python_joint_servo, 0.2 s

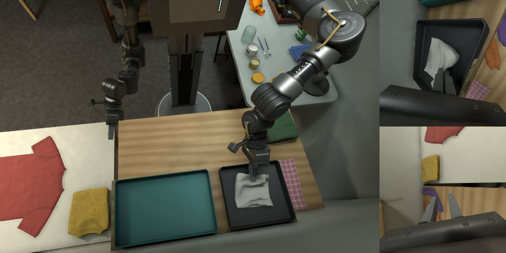R joints -9 3 9 128 35 -74 -138, 438 -417 997, 64 -30 -71, -77 -19 -61, 26. L joints 101 11 -120 84 -48 -29 -111, 720 101 1138, 70 -3 -71, -71 3 -70, 3. Torso joints 915. Base. Camera 783 -166 1831, -37 11 -92, 16 99 5
right.servo_j([-0.159, 0.048, 0.149, 2.243, 0.604, -1.297, -2.414])
right.gripper.move(0.026)
left.servo_j([1.759, 0.189, -2.096, 1.473, -0.842, -0.505, -1.931])
left.gripper.move(0.003)
torso.move(0.915)
base.move(0.000, 0.000, 0.000)

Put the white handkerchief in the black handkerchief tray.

left.servo_j([1.743, 0.178, -2.095, 1.431, -0.844, -0.456, -1.950])
left.gripper.move(0.004)
